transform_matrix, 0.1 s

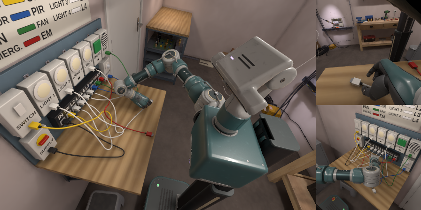R 356 -388 46, -23 -58 -78, -93 37 0, 16, tips 15 25 124, 15 69 125, 6 43 74, -10 41 66, -22 40 59. Base. Camera 253 312 738, 3 -71 -71, -97 -19 15
matrix: -0.286 -0.931 -0.229 0.356 -0.725 0.366 -0.584 -0.388 0.627 -0.001 -0.779 0.046; gripper: 0.016; thumb: 0.015 0.025 0.124; index: 0.015 0.069 0.125; middle: 0.006 0.043 0.074; ring: -0.010 0.041 0.066; little: -0.022 0.040 0.059
base: 0.000 0.000 0.000

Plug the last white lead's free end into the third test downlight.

matrix: -0.273 -0.933 -0.234 0.354 -0.703 0.360 -0.614 -0.396 0.657 -0.003 -0.754 0.049; gripper: 0.015; thumb: 0.015 0.026 0.124; little: -0.021 0.039 0.060
